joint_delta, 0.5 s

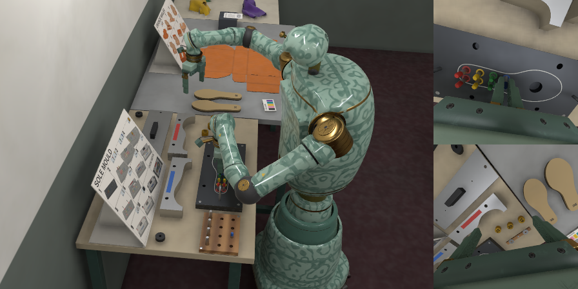R joints 86 72 -67 106 133 -126 117, 455 -403 194, 0 0 -100, -63 -77 0, 110. L joints 64 10 -73 105 109 -137 124, 390 -5 52, 0 0 -100, -21 -98 0, 9. Torso joints 286. Base. Camera 632 1392 1262, -13 -78 -61, -99 13 4

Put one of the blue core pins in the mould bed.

R500499500498500500499500 L491500501496487504490491 B500500500
